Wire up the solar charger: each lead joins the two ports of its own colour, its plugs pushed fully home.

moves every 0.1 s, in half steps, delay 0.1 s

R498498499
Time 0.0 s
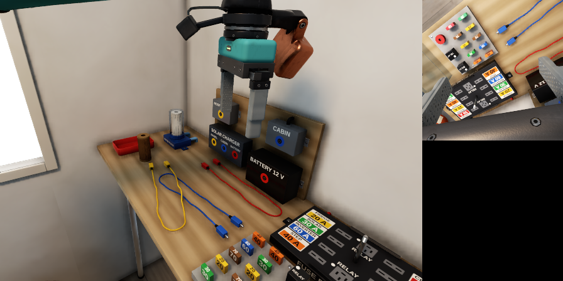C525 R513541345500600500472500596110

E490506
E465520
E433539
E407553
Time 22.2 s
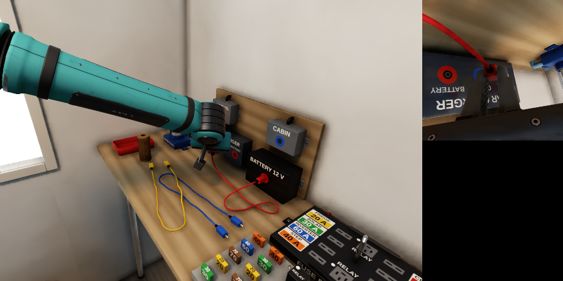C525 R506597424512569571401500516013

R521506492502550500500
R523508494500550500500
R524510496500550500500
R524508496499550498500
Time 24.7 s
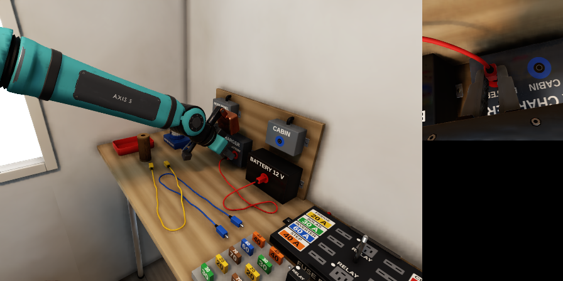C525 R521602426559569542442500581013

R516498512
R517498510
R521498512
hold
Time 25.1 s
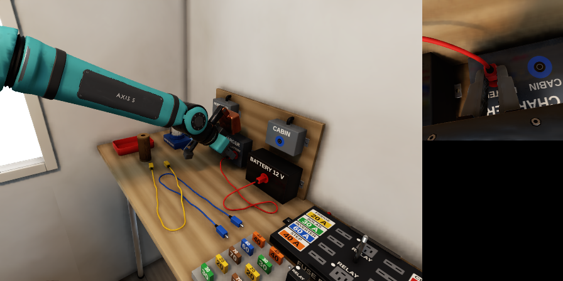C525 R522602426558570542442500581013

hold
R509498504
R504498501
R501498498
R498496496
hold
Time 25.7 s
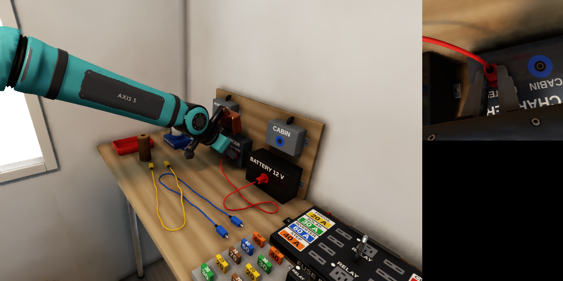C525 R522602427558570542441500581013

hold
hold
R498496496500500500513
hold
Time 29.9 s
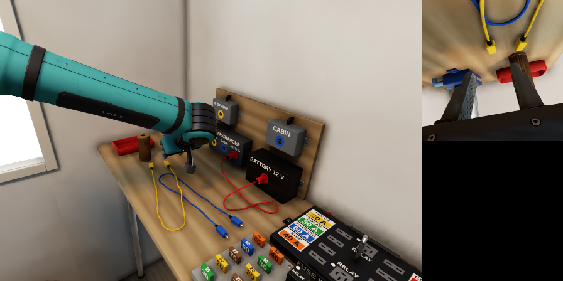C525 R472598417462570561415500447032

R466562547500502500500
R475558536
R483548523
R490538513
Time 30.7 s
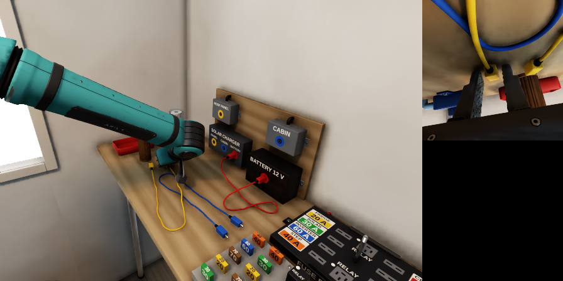C525 R466612426462570561415500447025

R499498497500500500475
hold
hold
R498498499
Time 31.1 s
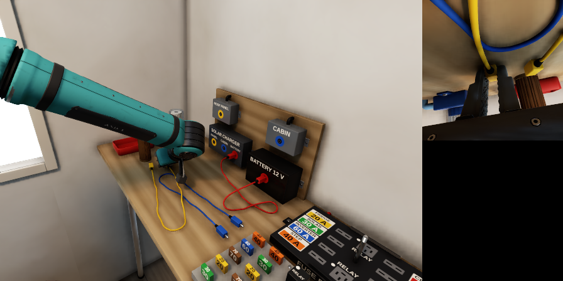C525 R466612426462570561415500447013

R498494499
R498476499500506500500
R498454499500510500500
R498442499501514498500
R498442499501514498500
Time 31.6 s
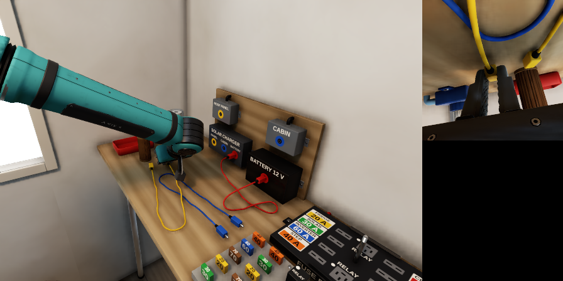C525 R466608426464570562413499450013

R500460500
hold
hold
hold
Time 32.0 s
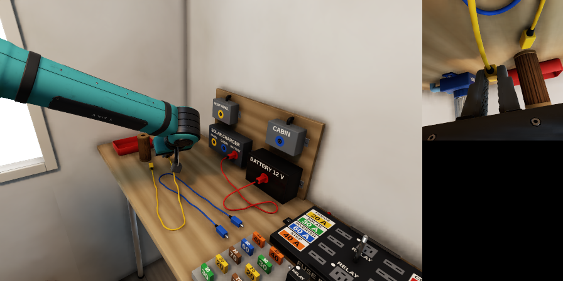C525 R466602426468570564411500455013

hold
R504492502500508500500
R509488505500516500500
R517484511500526500500
R524482515500536500500
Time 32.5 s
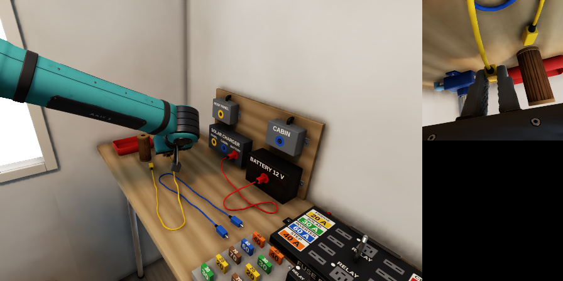C525 R467601427471570565409500459013

R529480519500542500500
R533480520503546499500
R534480520502546499500
R534482520502548498500
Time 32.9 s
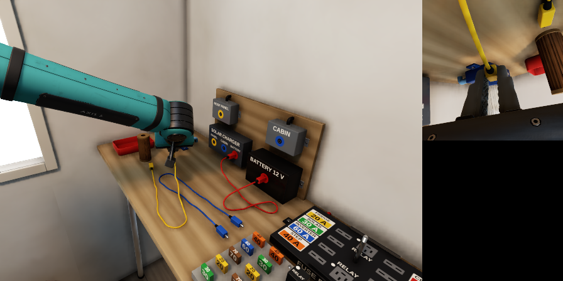C525 R472599430486570570402500481013

R535486522500548500500
R536488521500548500500
R537490523500546498500
R537494522502548498500
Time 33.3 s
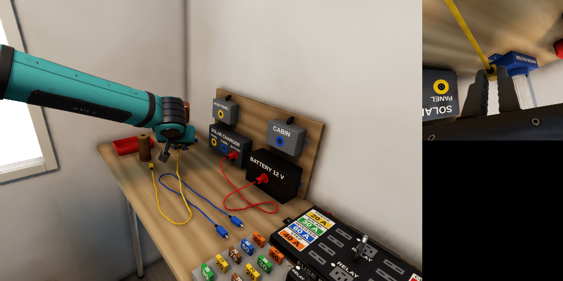C525 R478597434505570571400499507013

R537498522502548498500
R536500522502548500500
R538502521500546500500
R539504523499546498500
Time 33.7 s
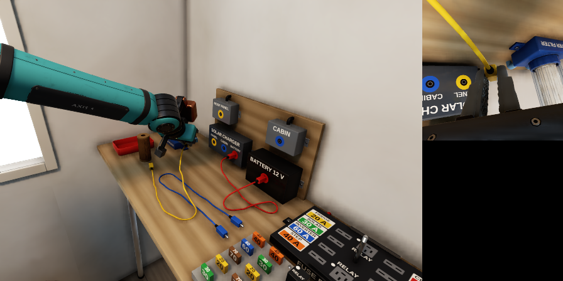C525 R484597438524570568406499534013

R539504523499546498500
R538506524501548497500
R537506525502546499500
R537506524502544499500
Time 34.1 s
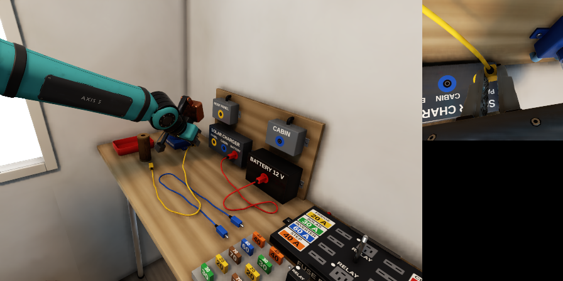C525 R491599442541570559418500557013

R537508523502542499500
R536512522502542499500
R533512521501536499500
R529508516501528499500
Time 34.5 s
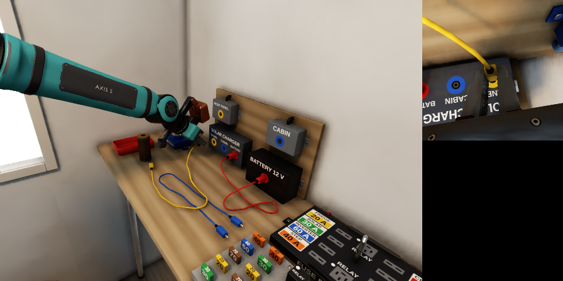C525 R497601446553570548433500574013

R519504508501518498500
hold
hold
hold
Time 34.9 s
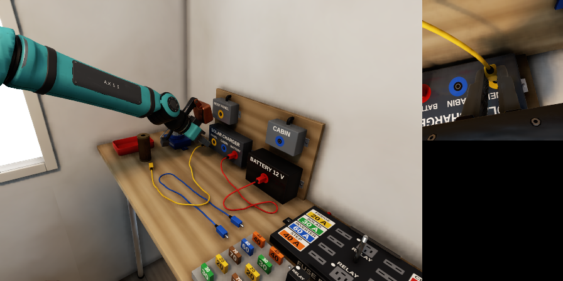C525 R500602447558569543441500581013

hold
R502498501500502500500
R504498505
R507498508
R508496506
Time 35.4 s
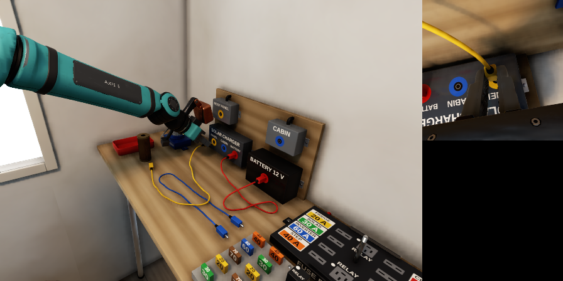C525 R500602448559569542441500581013

R510496507
R511496505
R510496507
R513496507
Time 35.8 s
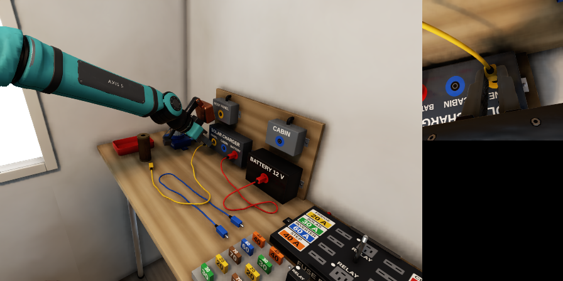C525 R502602449559569542442500581013

R514496508
R515498510
R516498512
R516498512
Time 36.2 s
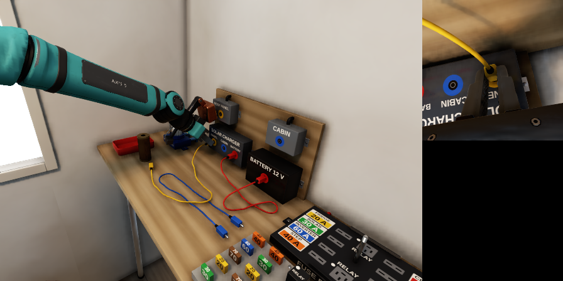C525 R503602450558570542442500581013

hold
hold
R508498506
R503498502
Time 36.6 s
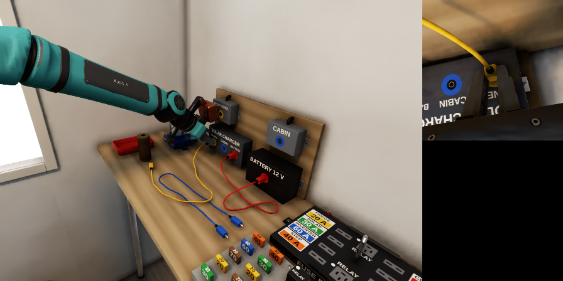C525 R504602451558570542441500581013

R500498500
R497498498
hold
hold
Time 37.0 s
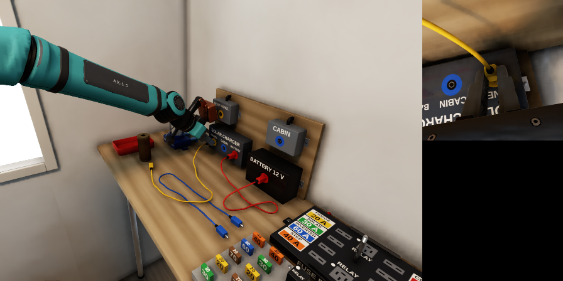C525 R504602451559569542442500581013

hold
R500498497500500500513
hold
hold
hold
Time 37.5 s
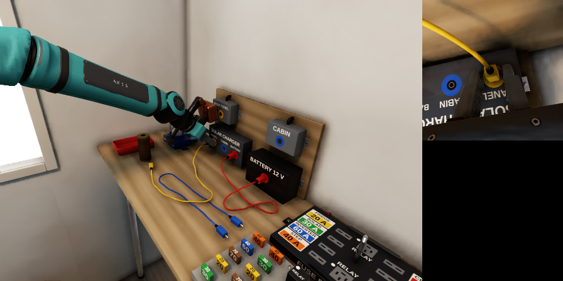C525 R504602451559569542442500581026

R490490490500504500500
R477480481500510500500
R463470462500518500504
R456462441500530500500
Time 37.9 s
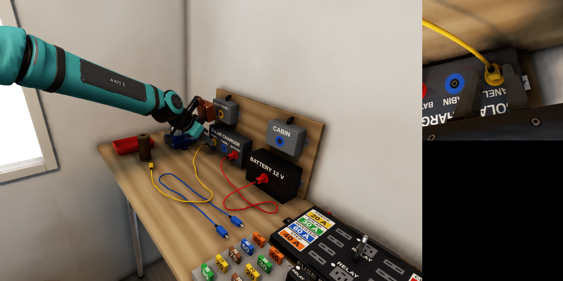C525 R502601449560569540444500583026

R463462421500538500510
R479468411500544500500
R497476406500546500506
R509484406500548500500
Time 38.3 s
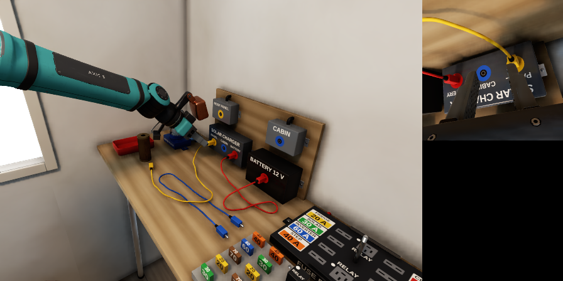C525 R497595437567569527462500593042

R516486406500550500507
R518488405498550499500
R519488406498548500506
R519488404498548500500
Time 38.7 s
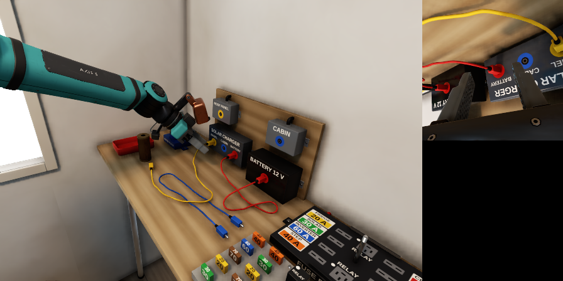C525 R500594422571570509488500599055

R520488403500548500506
R520490402500550500500
R518494405500550500504
R517496405498550500500
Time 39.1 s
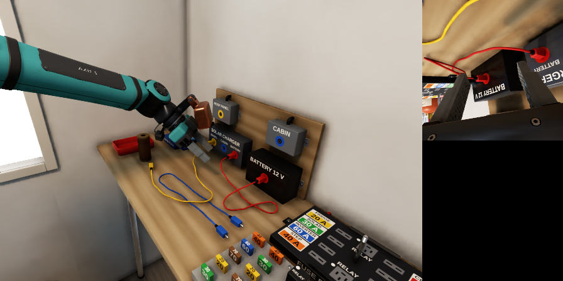C525 R503592407571570490515499599065

R517500405498548500503
R519502404498548501500
R519506405500548500500
R518508406500550500500
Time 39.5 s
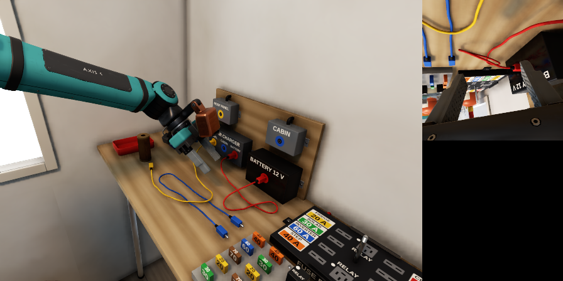C525 R506592392566570471541499591068

R518510409500548500500
R517512412498546501500
R514512423498540501500
R511512439498532501500
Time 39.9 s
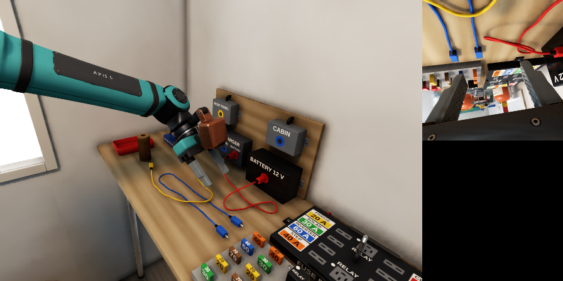C525 R509594378556570455563499578068

R507508459498522501500
R502504476
hold
R499498496
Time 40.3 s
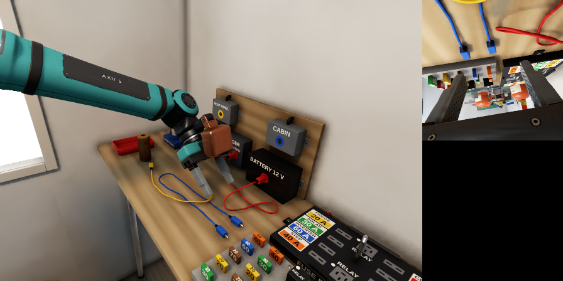C525 R510596371550570449572500570068

hold
hold
R511510486501502499484
R525522474500504497460
R542542457499504499460
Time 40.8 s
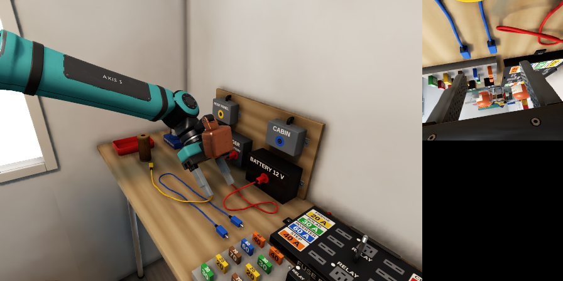C525 R511597370550570448572500569055

R550556451499504499481
R544562453500504500500
R533558465
R519548476
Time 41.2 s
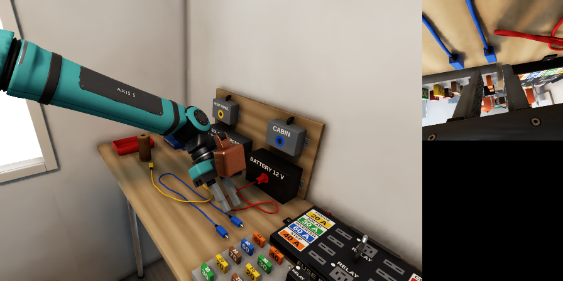C525 R518606363548569447574500567025

R511538485
R505524491
hold
hold
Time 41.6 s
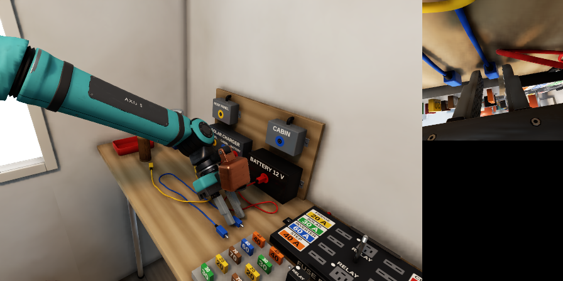C525 R521612361548569447574500567025

hold
R499498499500500500475
hold
hold
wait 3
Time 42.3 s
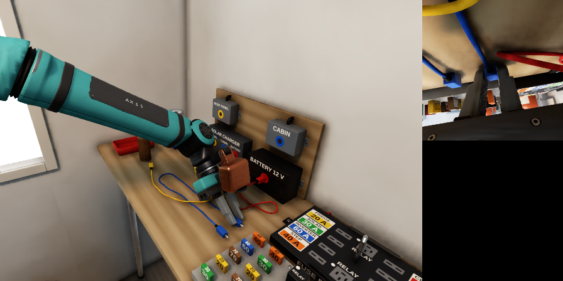C525 R521612361548569447574500567013

R497494500
R497476500500494500500
R499454499500490500500
R499442499501486499500
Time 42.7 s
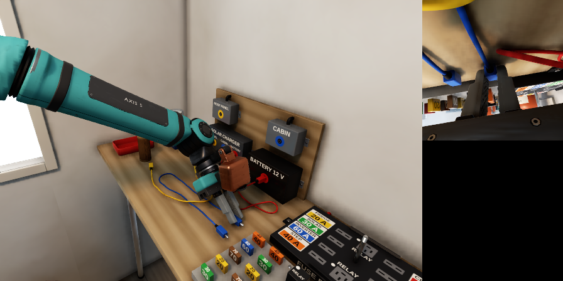C525 R520611361549569447573500568013

R499442499501486499500
R499460499
hold
R499490499
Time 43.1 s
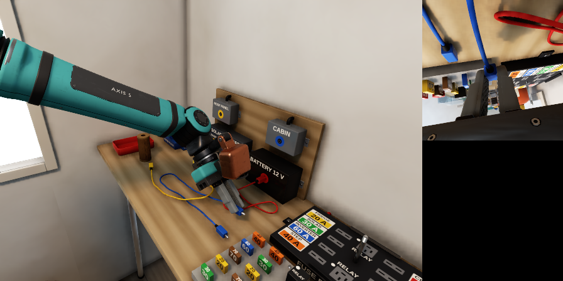C525 R520602361553569451569499573013

hold
hold
hold
R494490511500492500500
R491480525500484500500
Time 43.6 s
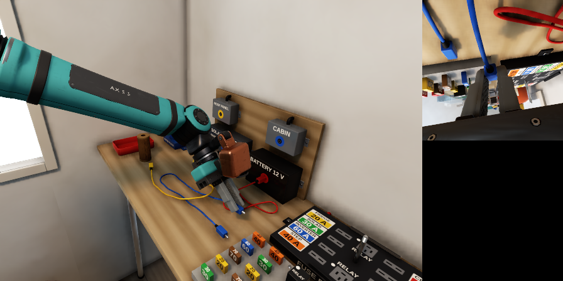C525 R521602361553569451568500573013

R485466546500472500500
R482456561500464500500
R478454572500458500500
R475454578500454500500
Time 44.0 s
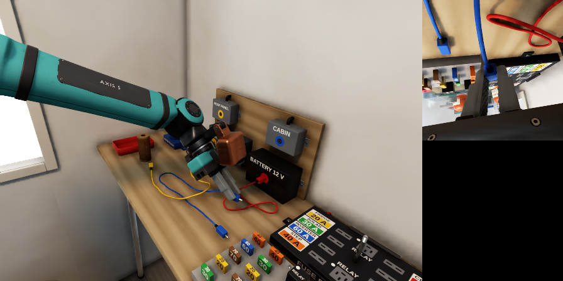C525 R518597368560569459556500583013

R475460580500452500500
R475466583502452499500
R474476585502452499500
R474482587502452499500
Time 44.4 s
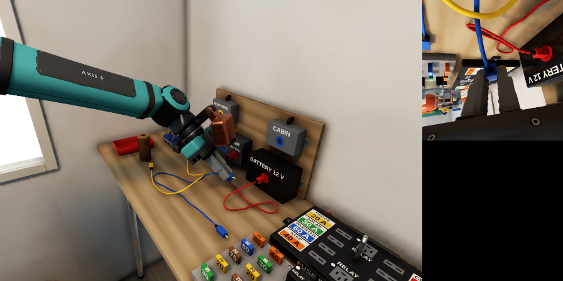C525 R515591382568569476533500594013

R471490589502452499500
R471498592502452500500
R472506592500452500500
R472512594500450500500
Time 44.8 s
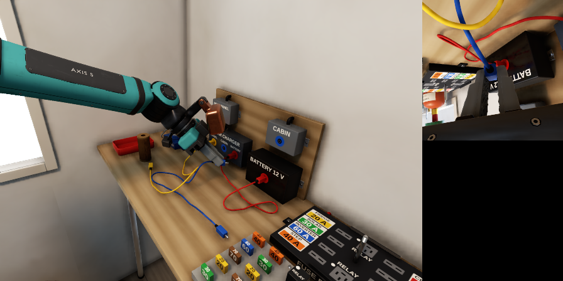C525 R510590396572569495507500600013

R472516593500452500500
R469518593502452500500
R473520594502452500500
R479522594502452500500
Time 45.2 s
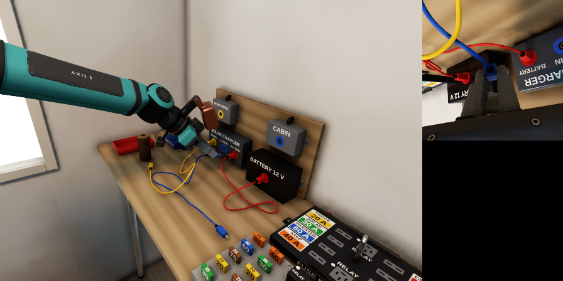C525 R506593411571569513481501598013

R491526592502452500500
R503528587502454501500
R516530577502458501500
R523530565502464501500
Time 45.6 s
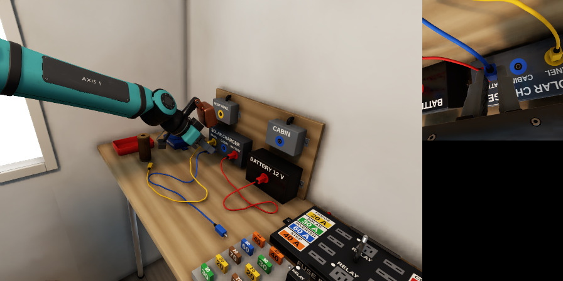C525 R504597426565569532456501590013

R525526552500470500500
R521522538500478500500
R514512523501486498500
hold
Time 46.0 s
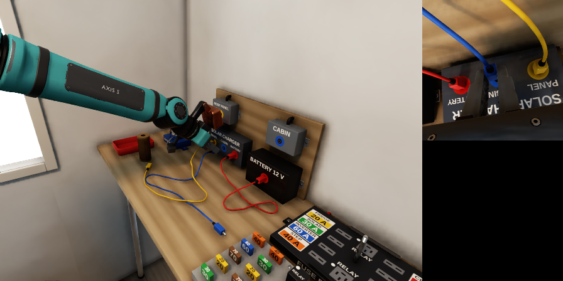C525 R508602435559569542442500581013

hold
hold
hold
R504496501
R508496503500500503500
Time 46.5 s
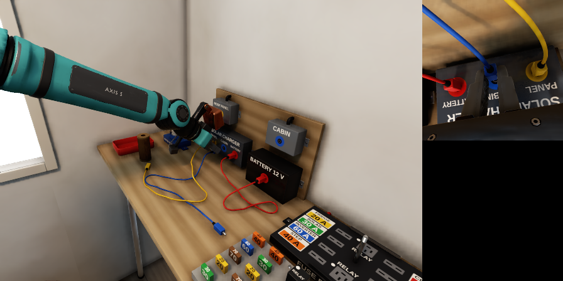C525 R509602436558569543440500580013

R510496507
R508496506
R508496506500500500500
R508498506
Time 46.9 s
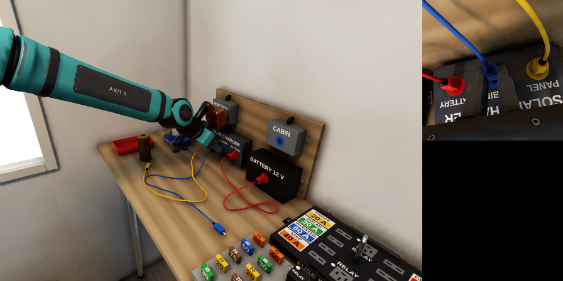C525 R511602437557570543440500580013

R510498507
R511498508
R514496508
R517496510
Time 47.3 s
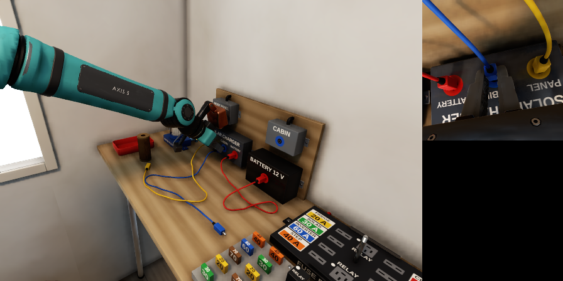C525 R512602438557570543440500580013

R518498513
R519498514
hold
hold
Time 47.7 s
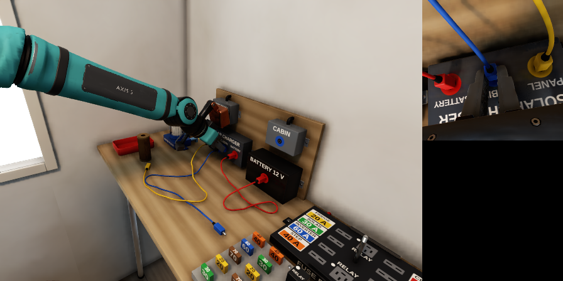C525 R513602439557571542440500580013

R508498506
R503498502
R500498500
R498498499
R497498498
hold
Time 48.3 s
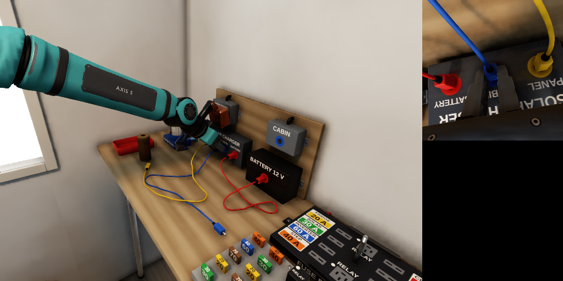C525 R513602439557570543440500580013

hold
R498498499500500500513
hold
hold
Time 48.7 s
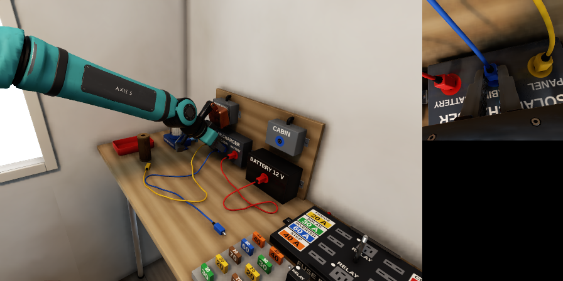C525 R513602439558569543440500580025

hold
R496494495
R484486488500494500500
R469478477499486502503
R449472464498474503500
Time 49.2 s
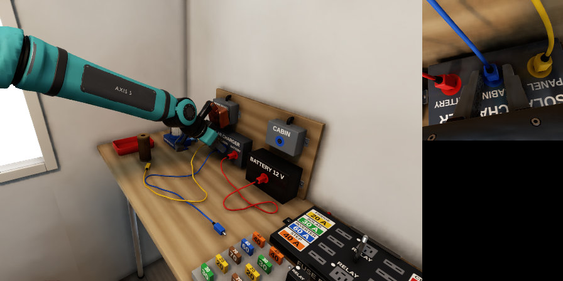C525 R513602439557570543440500580026

R435470457498464503504
R428474455496458505500
R426478456496454504505
R427484461496452504500
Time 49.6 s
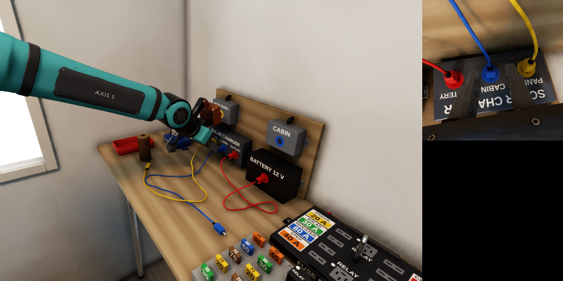C525 R504598432548571551427500569033

R428488461495452504505
R430492465495452504500
R431494466495452503505
R430496468495452503500
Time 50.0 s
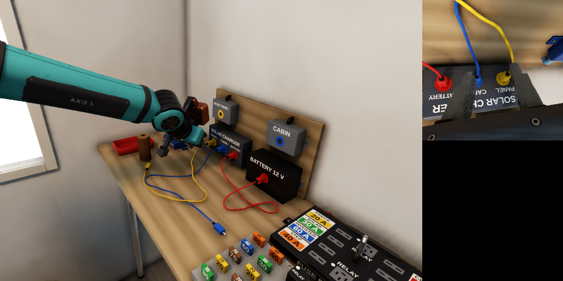C525 R492596426532574559412500548043

R432496467495452503506
R431498466494452502500
R433498466494452502505
R434498464494454501500
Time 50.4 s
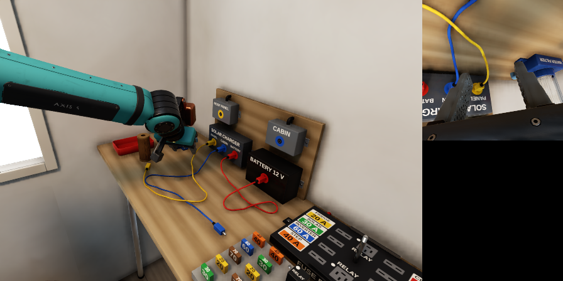C525 R481596421515576563403500523054

R431498465494454501505
R432500465492454501500
R433500464492452500504
R435500466492454500500
